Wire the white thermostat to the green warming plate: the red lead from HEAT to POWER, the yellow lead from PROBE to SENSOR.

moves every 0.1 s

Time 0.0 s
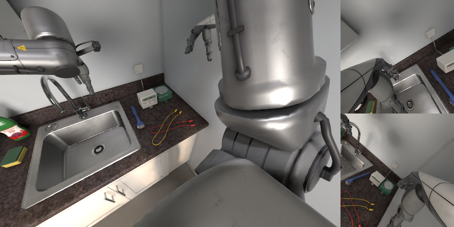C547 R531546385500600500436500577104t509490633i525612635m507613635r489613631e504460303 L415566353500600500564500423104t509510633i525388635m507387635r489387631e384505256

R500499498 L500499498
B499502506
B497508521
B494516538
B492521551
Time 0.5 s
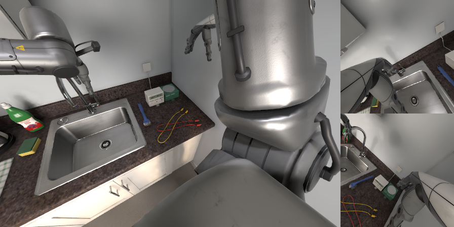C547 R530546384499600499436500577104t509490633i525612635m507613635r489613631e504459302 L414566352499600499564500423104t509510633i525388635m507387635r489387631e383505258

B491523556
B492521551
B494516539
B497508521
B502503513
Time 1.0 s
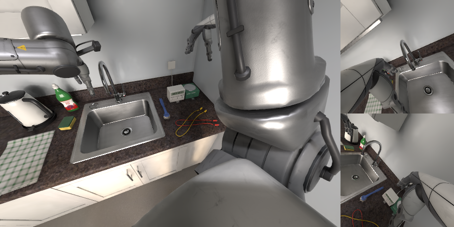C546 R532545385501600500436500577104t509490633i525612635m507613635r489613631e505460305 L415566354500600500564500423104t509510633i525388635m506387635r489387631e385505259

B508504522
B514509539
B519512551
B521513555
B519512551
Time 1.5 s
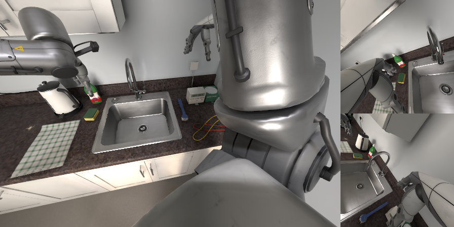C547 R530546385501600500436501577104t509490633i525612635m507613635r489613631e507460302 L414567353500600500564500423104t509510633i525388635m506387635r489387631e386505258

B514509539
B507505520
hold
hold
hold
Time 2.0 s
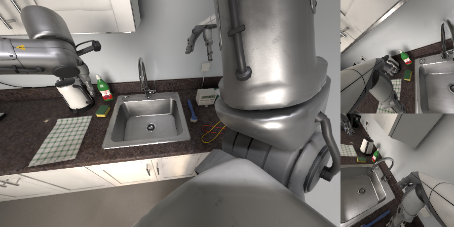C546 R531546384499600500436500577104t509490633i525612635m507613635r489613631e502459303 L415566353499600500564500423104t509510633i525388635m506387635r489387631e382505256

hold
hold
hold
hold
hold
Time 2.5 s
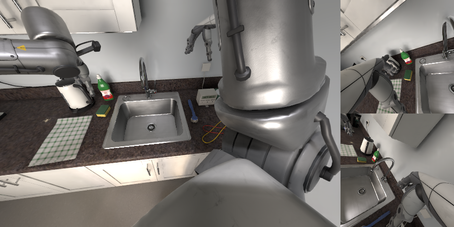C547 R531546385500600500436500577104t509490633i525612635m507613635r489613631e504460303 L415566353500600500564500423104t509510633i525388635m506387635r489387631e384505256

hold
hold
Ri499500500m500497500
Ri497500500m499479497r499486501
Ri494500500m499449481r499458493
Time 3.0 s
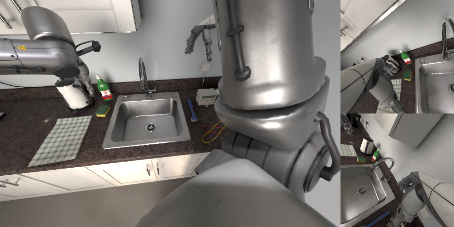C547 R531546385500600500436500577099t509490633i523612635m506598634r488604632e504460303 L415566353500600500564500423104t509510633i525388635m506387635r489387631e384505256

Ri493500500m500442455r500436464
Rm501461452r501450446
Rm501486467r502476455
hold
Rm500500496r501499493
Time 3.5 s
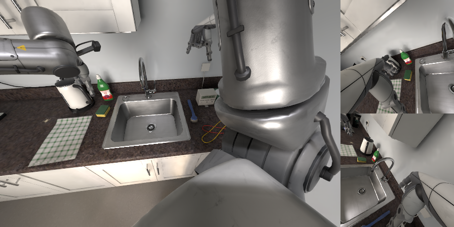C546 R531546385500600500436500577073t509490633i517611635m506547581r489543576e503460303 L415566353500600500564500423104t509510633i525388635m506387635r489387631e384505256

Rt500503501i499499500r500500494
R504505499500497497500t501506501i499496501
R509513500500494492500t502509500i500493500
R512519501500491490500t502510500i500493500
R513521502500490489500t501510500i500493499
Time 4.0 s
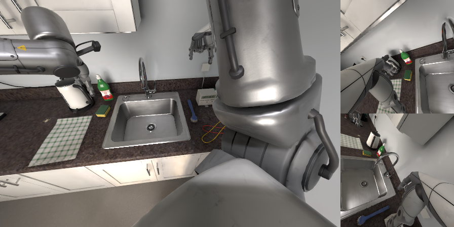C546 R535552386511599500429508570057t511501634i516601636m506547580r489543571e503462307 L415566353500600500564500423104t509510633i525388635m506387635r489387631e384505256

R516525502500487487500t502510498i500493499
R521529501499484484500t502510494i500491495e497513522
R523531500498483483500t502510491i500490492e498515524
R524531499497482483500t502509490i500490490e498516525
R525530498496481484500t502510494i500491493e498517524
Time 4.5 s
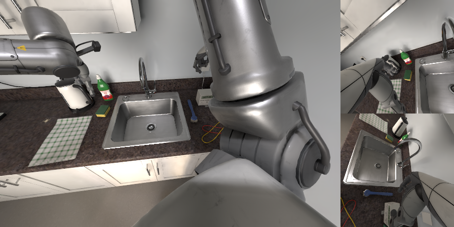C547 R549569387539592504417533545032t514518624i516584626m506547580r489543571e502468319 L415566353500600500564500423104t509510633i525388635m506387635r489387631e384505256

R525530497496481485500t502509497i501491496
R525528497495480486500t501507500i501490499
R526527495494480486500i501490500
R526527494493480487500t500503500i501490500
R525526494492480488500t501503500i501495500
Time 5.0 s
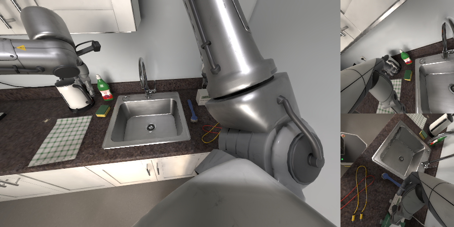C547 R564585386558580513419558507016t516526623i518570624m506547580r489543571e504477331 L415566353500600500564500423104t509510633i525388635m506387635r489387631e384505256

R526525493492480489500t501504500i501496500
R526524492491480490500t501505500i500498500
R526523491490479490500t501505500e507519520
R525523490489479491500t500502499i500498499
R525522489489480492500t500504499i500495498m500500499r500501499
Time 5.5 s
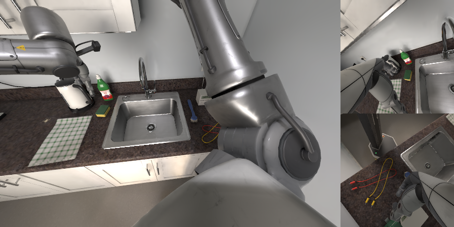C547 R578598382565573523436568466009t517532622i518567624m506547580r489543571e508487342 L415566353500600500564500423104t509510633i525388635m506387635r489387631e383505256

R526522488488480493500t500502500i500499500m500499500r500501500
R525521487487480494500t500503499i500498499m500500499
R525520486486480495500t500501500i500502500m500500501r500500501
R525520485486481496500i500501500
R525520484485481497500
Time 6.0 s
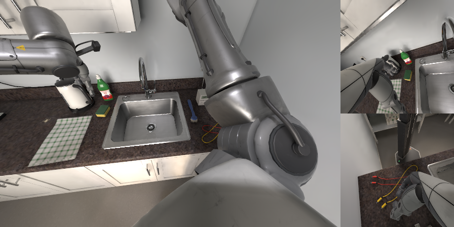C547 R592610376561574529462559429006t517535622i519567623m507547580r489544571e513498351 L415566353500600500564500423104t509510633i525388635m506387635r489387631e383505256

R525519482484481498500
R525518481484482498500
R524517480484482499500
R523517479483482500500
R524516477482483501500
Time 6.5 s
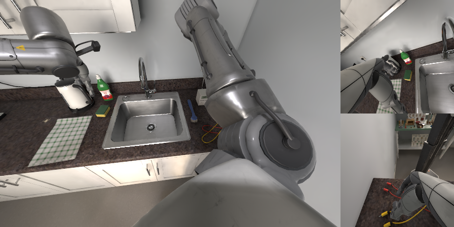C547 R605621366552582524493533406006t517535622i519567623m507547580r489544571e520509359 L415566353500600500564500423104t509510633i525388635m506387635r489387631e383505256

R524516476482484502500
R524517475482485502500
R523519475482486503500
R517522479485489503500
R511524486490493502500
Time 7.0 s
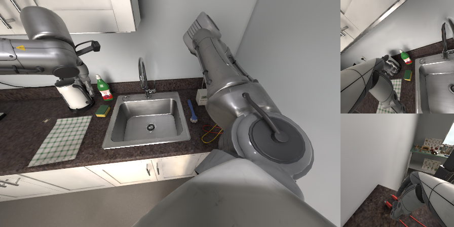C547 R616633354543590510517502402006t517535622i519567623m507547580r489544571e528524365 L415566353500600500564500423104t509510633i525388635m506387635r489387631e383505256

R505528491495497501500
R501531496
R500523498
R500509499
R499500498
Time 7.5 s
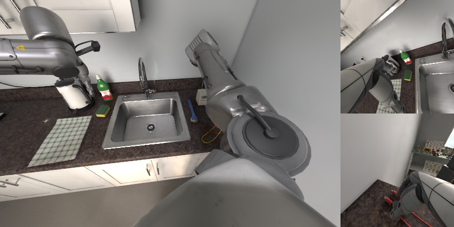C547 R617644352543590508518500402006t517535622i519567623m507547580r489544571e531535367 L415566353500600500564500423104t509510633i525388635m506387635r489387631e383505256

hold
hold
R500499499
hold
hold
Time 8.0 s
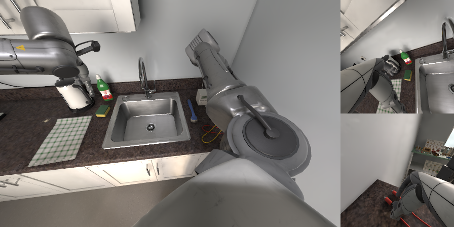C547 R617644352543590508518500402006t517535622i519567623m507547580r489544571e531535367 L415566353500600500564500423104t509510633i525388635m506387635r489387631e383505256

R500498498
hold
hold
hold
R509505498499500499500t500498500i500502500
R518511497
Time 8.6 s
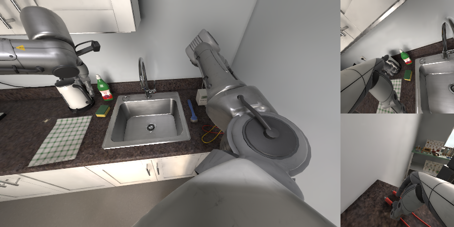C547 R619645352543590507518499402006t517535622i519567623m507547580r489544571e532537368 L415566353500600500564500423104t509510633i525388635m506387635r489387631e383505256

R517516497499499499500
R512517497499499500500
R505514497499500500500i499500500e500521501
R501510498e494519500
R499506499e493514500
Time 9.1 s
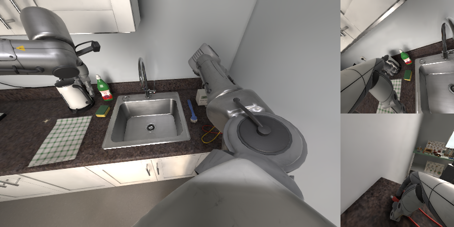C547 R624653351544590505519497402008t517533622i518568623m507547580r489544571e535547368 L414566353500600500564500423104t509510633i525388635m506387635r489387631e383505256

R499504499e495509500
hold
Ri499502501
hold
Ri499502502
